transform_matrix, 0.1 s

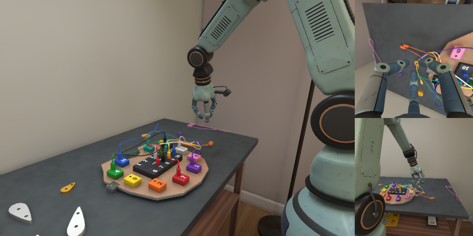R 384 -174 926, 1 -34 -94, 40 86 -30, 23, tips 0 -19 147, 17 10 147, -17 10 147. Base. Camera 34 569 1143, 53 -80 -27, -83 -56 3
matrix: -0.915 0.403 0.011 0.384 0.376 0.864 -0.336 -0.174 -0.145 -0.303 -0.942 0.926; gripper: 0.023; thumb: 0.000 -0.019 0.147; index: 0.017 0.010 0.147; middle: -0.017 0.010 0.147
base: 0.000 0.000 0.000

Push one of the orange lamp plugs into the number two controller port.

matrix: -0.943 0.332 -0.033 0.384 0.309 0.831 -0.463 -0.196 -0.127 -0.447 -0.886 0.911; index: 0.017 0.011 0.147; middle: -0.016 0.010 0.146
